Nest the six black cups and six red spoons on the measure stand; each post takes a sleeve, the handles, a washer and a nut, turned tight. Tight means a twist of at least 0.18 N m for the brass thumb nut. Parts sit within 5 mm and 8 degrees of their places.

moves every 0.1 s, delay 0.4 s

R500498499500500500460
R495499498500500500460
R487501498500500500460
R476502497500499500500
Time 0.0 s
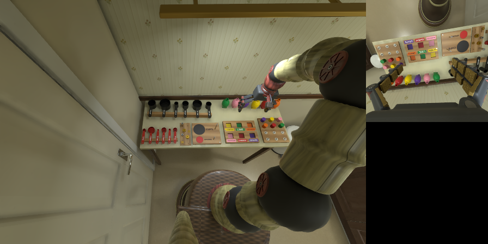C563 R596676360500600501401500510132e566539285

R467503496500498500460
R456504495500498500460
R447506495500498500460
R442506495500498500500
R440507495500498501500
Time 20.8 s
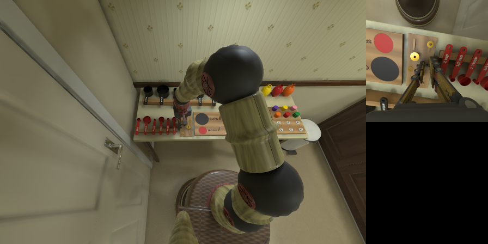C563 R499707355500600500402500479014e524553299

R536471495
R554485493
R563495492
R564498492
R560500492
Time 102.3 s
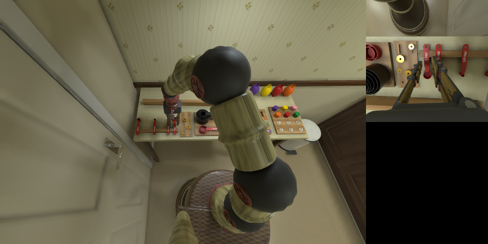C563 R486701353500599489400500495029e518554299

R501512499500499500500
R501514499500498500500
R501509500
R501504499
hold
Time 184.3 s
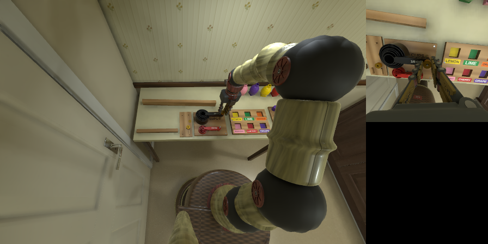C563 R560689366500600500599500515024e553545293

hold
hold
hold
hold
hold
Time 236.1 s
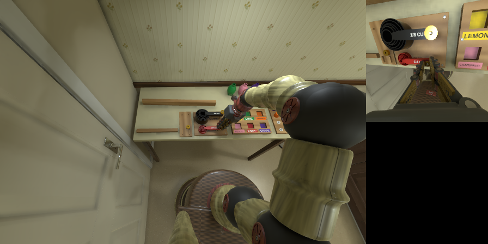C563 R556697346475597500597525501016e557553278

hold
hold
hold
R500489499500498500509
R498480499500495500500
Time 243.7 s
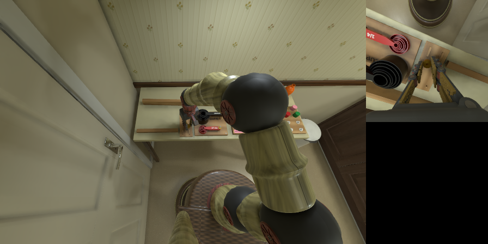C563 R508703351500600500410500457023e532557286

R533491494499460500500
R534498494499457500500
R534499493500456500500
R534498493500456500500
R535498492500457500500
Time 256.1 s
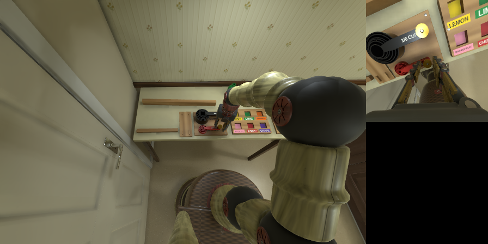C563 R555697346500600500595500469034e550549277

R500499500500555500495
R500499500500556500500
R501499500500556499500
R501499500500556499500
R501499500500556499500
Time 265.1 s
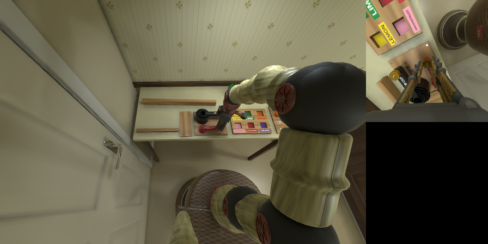C563 R555696346500600500452500412024e551546280

R501498498501556500500
R501498498500556500500
R501498498500556499500
R501498498500556499500
R501498498500556500500
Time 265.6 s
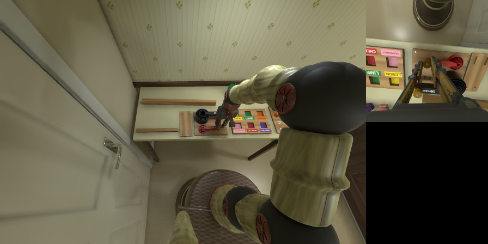C563 R555696346500600500400500496024e551546280

R501498498500556500500
R501498498500556499500
R501498498500556499500
R501498498500556499500
R500498498500556499500
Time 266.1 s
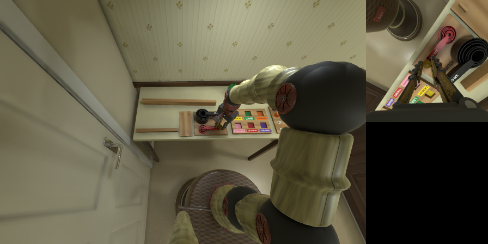C563 R555696346500600500444500583024e551546280

R500498498501556499500
R500498498501556500500
R500498498500555500500
R500498498500547500500
R500498498500535499500
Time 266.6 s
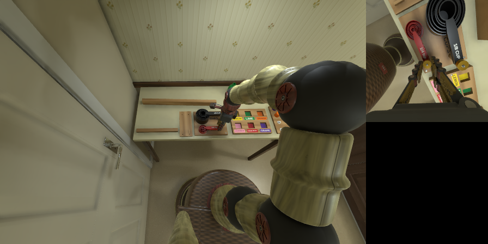C563 R555696346500600500533500595024e551546280

R500498498500520500500
hold
hold
R501498498500500500510
hold
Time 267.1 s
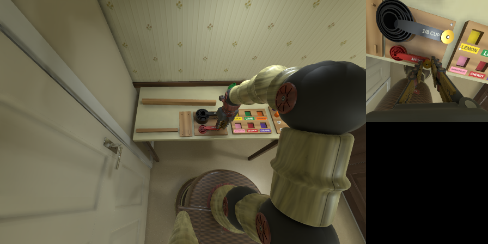C563 R555696346500600500595500530024e551545280

hold
hold
hold
hold
hold
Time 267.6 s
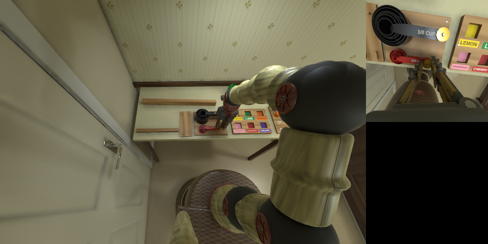C563 R555696346500600501598500518024e551545280

hold
hold
hold
R500498499500497500500
R500498499500487500500
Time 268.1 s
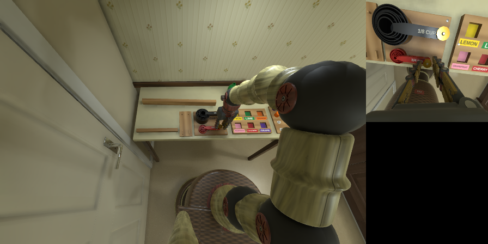C563 R555696346500600500598500519034e551545280

R501499499500474500500
R502499499500459501500
R502499499500449501500
R502498499500445500500
R501498499500444500500
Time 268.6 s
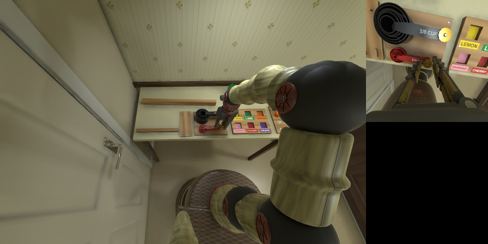C563 R555696346500600500597500522034e551545280

R501498499499444501500
R501499499499444501500
R501499500500444501500
R501499500500444501500
R501498499500444500500
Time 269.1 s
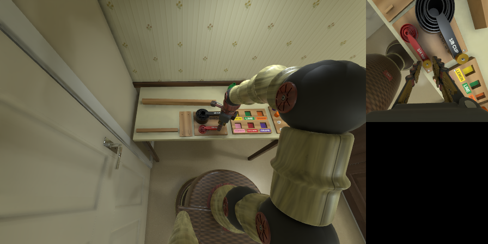C563 R555696346500600500540499592034e551545280

R501498499500444500500
R501498499500444501500
R501499500500444501500
R501499500500444501500
R500499500500444500500
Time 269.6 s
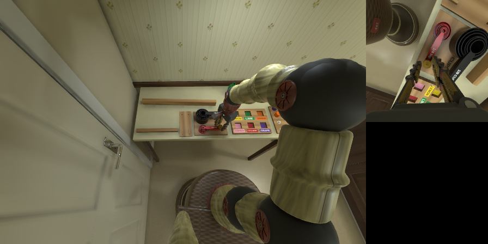C563 R555696346500600500443500582034e551545281

R500499499500444500500
R500498499500444500500
R501498499500444501500
R501498499499444501500
R500499498499444500500
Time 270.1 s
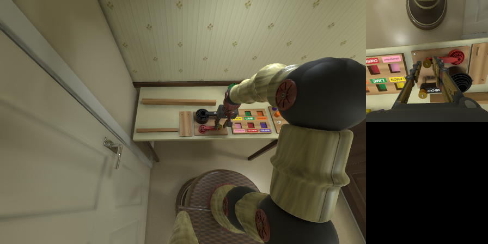C563 R555696346500600500400500494034e551545282

R500499499500444500500
R500499499500444501500
R500498498500444501500
R501498498500444501500
R501499498500444501500
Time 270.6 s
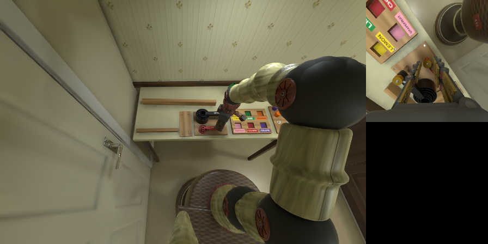C563 R555696346500600499454500411034e551545282

R501499498500444501500
R500499498500445500485
R501498498500454500500
R501498498500465501500
R501498499500480501500
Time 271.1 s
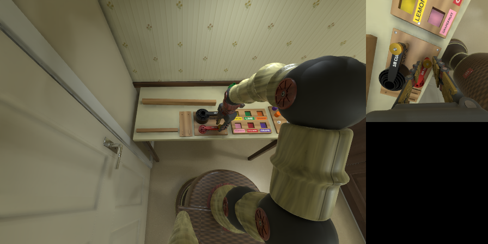C563 R555696346500600500552500414034e551545282

R501499499500495500500
R501499499500512500500
R500499500500527500500
R500499500500541500500
R500499500501551499500
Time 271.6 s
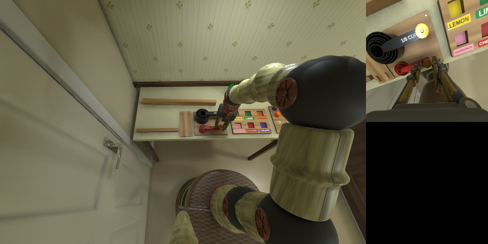C563 R555696346500600500595500469030e551544282

R500499500501556499500
R501499500500556499500
R501499500500556500500
R501499500500556500500
R501499500501556500500
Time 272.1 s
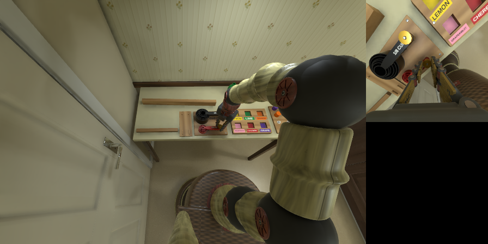C563 R555696346500600500574500433024e551545282

R501499500501556499500
R502499499500556499500
R502499499500556500500
R502499499501556500500
R501499499501556499500
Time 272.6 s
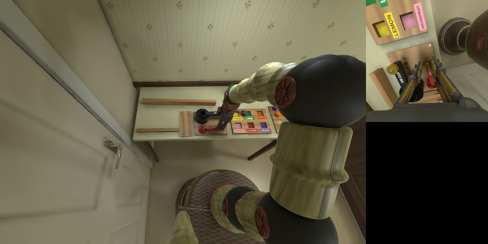C563 R555696346500600500471500404024e551545282

R501499498500556499500
R501499498500556500500
R501499498501556500500
R501499498501556499500
R501499498500557499500
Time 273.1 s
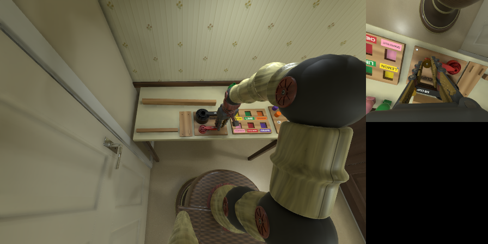C563 R555696346500600500406500465024e551545283

R501499498500557500500
R500499498500556500500
R500499498500556499500
R500499498500556499500
R500499498500556500500
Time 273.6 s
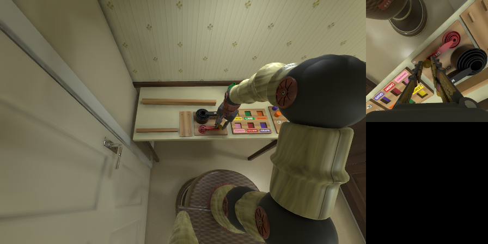C563 R555696346501600500422500562024e551544282

R500499498501556500500
R500499498501556499500
R499499499500556499500
R499499499500555500500
R500499499501547500500
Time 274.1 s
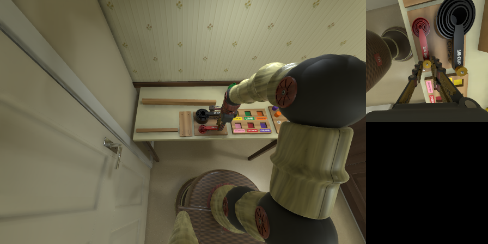C563 R555696346500600500523500597024e551544282

R500499499501535500500
R500498499500520500500
hold
hold
hold
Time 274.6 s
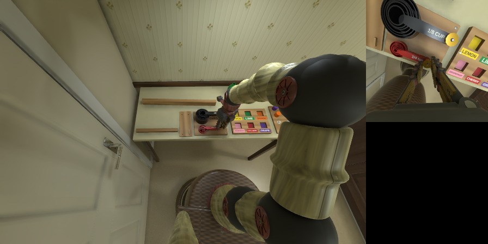C563 R555696346500600500591500542024e551544282

R500498499500500500511
hold
hold
hold
hold
hold
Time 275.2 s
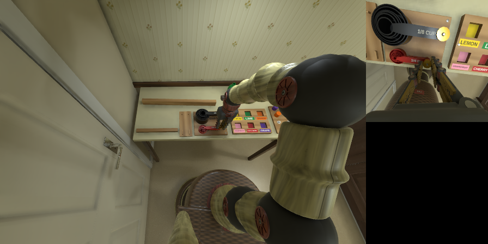C563 R555696346500600500598500518024e551544282

R501499499
hold
R501499499500492500500
R501498499500479500500
R501498499500464501500
R501498499500451501500
